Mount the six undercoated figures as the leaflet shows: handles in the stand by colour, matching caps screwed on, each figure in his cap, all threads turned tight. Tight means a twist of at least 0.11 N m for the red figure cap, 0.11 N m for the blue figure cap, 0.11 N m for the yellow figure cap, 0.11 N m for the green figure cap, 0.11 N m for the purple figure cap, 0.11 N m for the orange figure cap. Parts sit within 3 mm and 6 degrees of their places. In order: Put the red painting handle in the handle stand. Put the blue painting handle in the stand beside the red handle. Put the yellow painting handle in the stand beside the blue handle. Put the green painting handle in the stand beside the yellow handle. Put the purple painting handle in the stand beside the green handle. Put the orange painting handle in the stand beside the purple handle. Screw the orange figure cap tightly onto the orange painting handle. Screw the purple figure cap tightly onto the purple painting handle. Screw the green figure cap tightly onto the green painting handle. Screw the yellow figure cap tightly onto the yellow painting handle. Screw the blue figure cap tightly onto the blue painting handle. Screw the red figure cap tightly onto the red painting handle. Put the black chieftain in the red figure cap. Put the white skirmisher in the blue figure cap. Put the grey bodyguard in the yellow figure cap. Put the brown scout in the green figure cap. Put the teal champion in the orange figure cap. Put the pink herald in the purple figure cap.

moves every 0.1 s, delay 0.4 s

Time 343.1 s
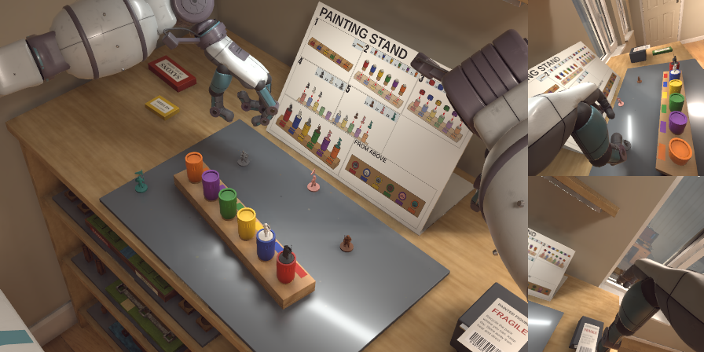C544 R579649405509599508582488556119t521486652i530630654m506630655e564602269 L489720512497598479404503528020t524470633i525414635m509446593e371672477

L500529499
L500524500
L500516500
L500509500
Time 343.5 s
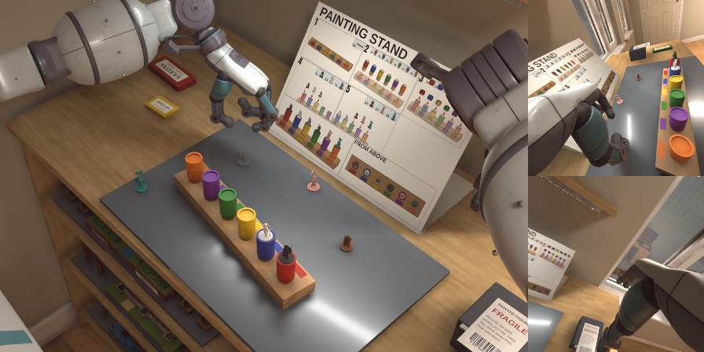C544 R579649405509599508582488556119t521486652i530630654m506630655e564602269 L489725511497598479404503528020t524470633i525414635m509446593e372673476

L500504500
hold
hold
hold
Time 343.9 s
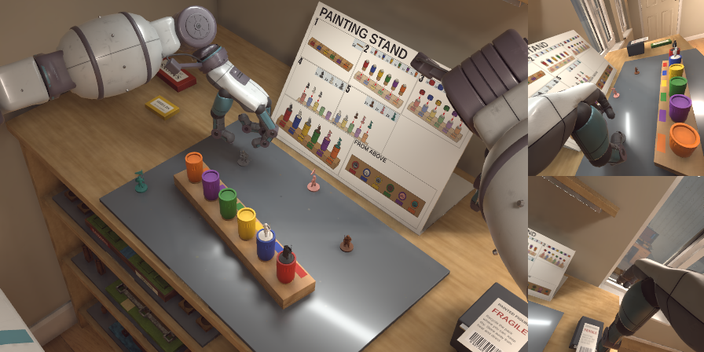C544 R579649405509599508582488556119t521486652i530630654m506630655e564602269 L489734511497598478404504529020t524470633i525414635m509446593e373676474

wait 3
L499505500
L499510500
L500517500
L500519500
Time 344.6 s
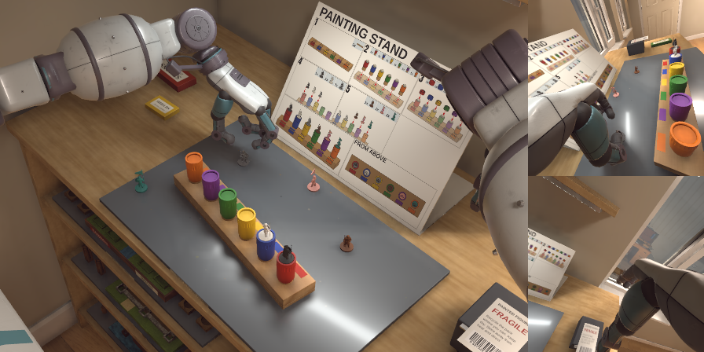C544 R579649405509599508582488556119t521486652i530630654m506630655e564602269 L489735511497598479404503528020t524470633i525414635m509446593e374677474

L500520500
L500518500
L501513500
L500510500
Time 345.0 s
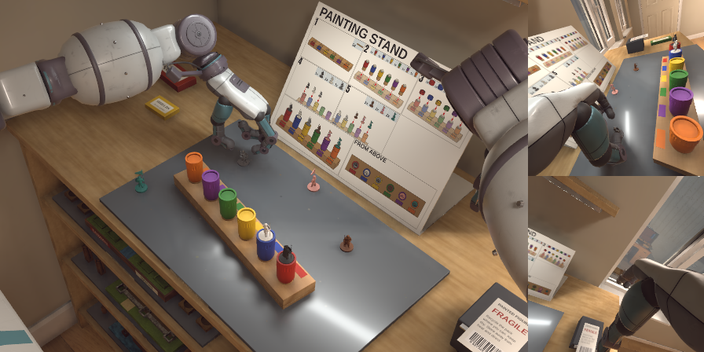C544 R579649405509599508582488556119t521486652i530630654m506630655e564602269 L489739511497598479404503528020t524470633i525414635m509446593e374678473

L500507500
L500506500
L500503500
hold
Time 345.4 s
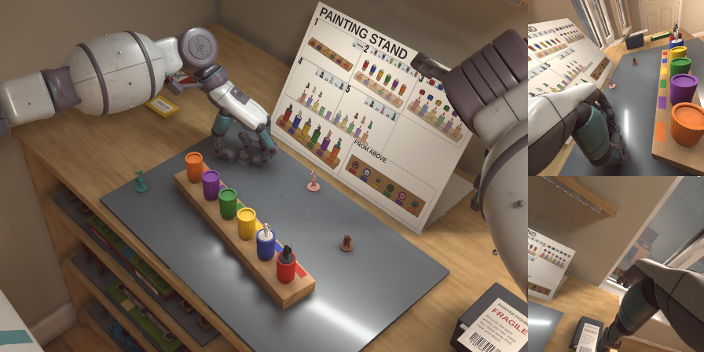C544 R579649405509599508582488556119t521486652i530630654m506630655e564602269 L489746511497598478404504528020t524470633i525414635m509446593e376681471

hold
hold
L500501500t500499501i500502500
L500500500t500495501i501505500
Lt500492500i501508500
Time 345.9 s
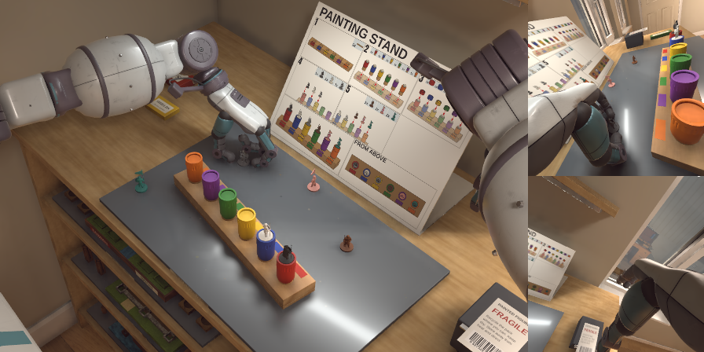C544 R579649405509599508582488556119t521486652i530630654m506630655e564602269 L489747511497598479404503528020t524470633i525414635m509446593e376681471

Lt500489500i501505500
Li501505500
Lt500505500i500501500
Lt500506499i500502499m500500498
Lt500504499i500503499m500500496
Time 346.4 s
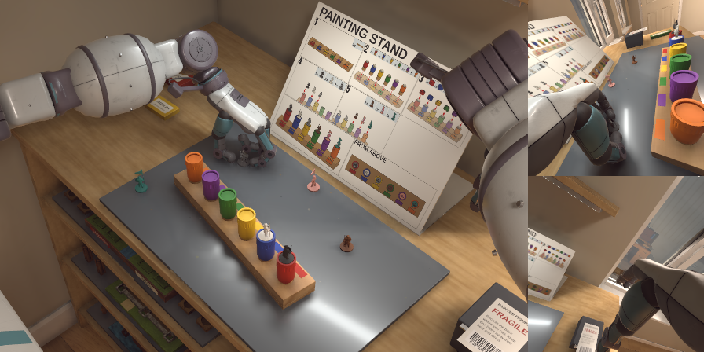C544 R579649405509599508582488556119t521486652i530630654m506630655e564602269 L489747511497598479404503528014t524466633i526419635m509446593e376681471

L500500500
Li500501500m500500497
Lt500499500i500501500m500500498
hold
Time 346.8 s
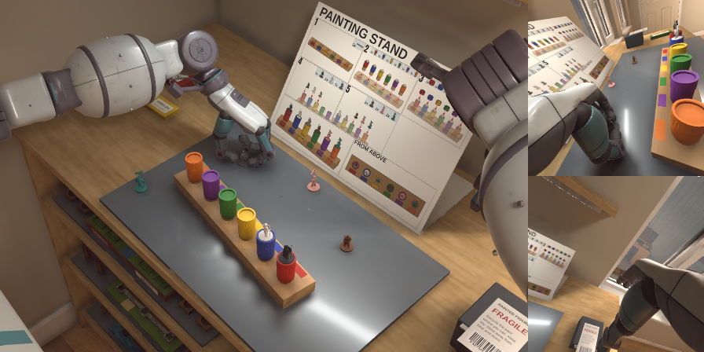C544 R579649405509599508582488556119t521486652i530630654m506630655e564602269 L489747511497598479404503528011t524465633i526422635m509446592e376681471

Lt500500501i500500501m500500505
hold
Lt500498500i500501500m500500503
Li500502499m500500498
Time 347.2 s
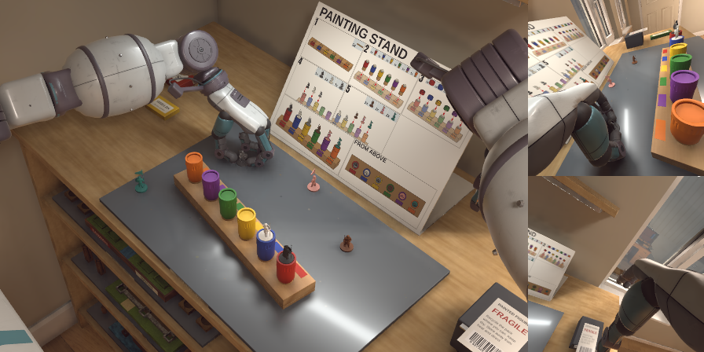C544 R579649405509599508582488556119t521486652i530630654m506630655e564602269 L489747511497598479404503528009t524465633i527424635m509446588e376681471

Lm500500496
Lt500498499i500502499
Lm500500497
hold
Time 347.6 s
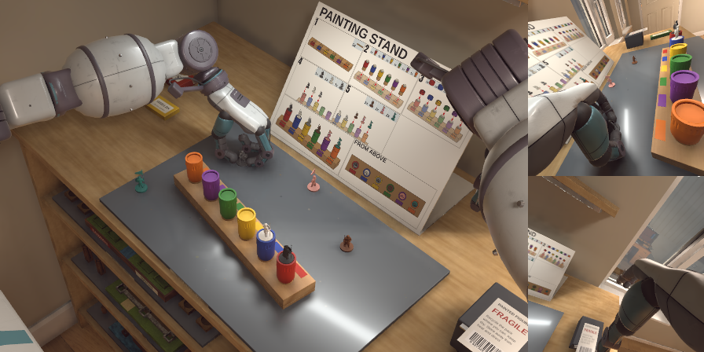C544 R579649405509599508582488556119t521486652i530630654m506630655e564602269 L489747511497598479404503528009t524464633i526425635m509446592e376681471

hold
L500499500
L500498500
L500497500
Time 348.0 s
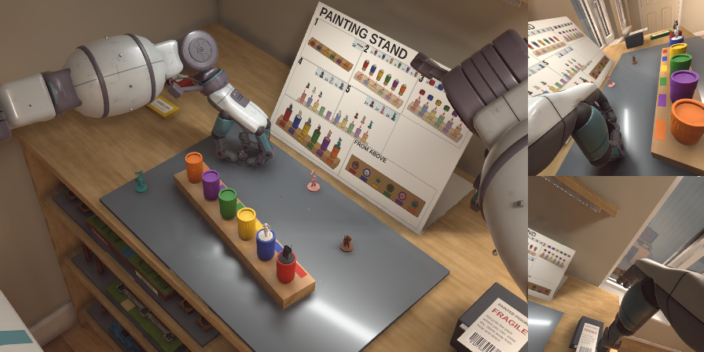C544 R579649405509599508582488556119t521486652i530630654m506630655e564602269 L489747511497598479404503528008t524464633i526425635m509446587e376681471

L500495500
L500491500500499500500
L500487499500498500500
L500481496500496500500
L500476492500493500500e480493503
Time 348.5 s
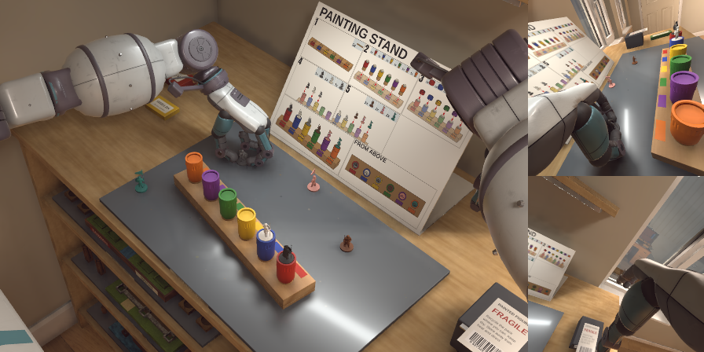C544 R579649405509599508582488556119t521486652i530630654m506630655e564602269 L489746511497598479404503528008t524464633i526425635m509446587e376681471

L500472485500487500500e469492502
L500472478500481500500
L500474472500476499500
L500476468500472499500
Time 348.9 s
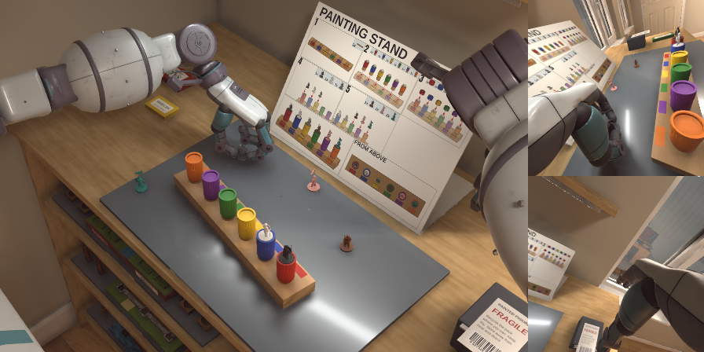C544 R579649405509599508582488556119t521486652i530630654m506630655e564602269 L489741511498598479403503526008t524464633i526425635m509446587e373680472

L501480465499470499500
L502484464499469499500e475515482
L502487463499469499500e485528475
L502490462500468500500e493532473
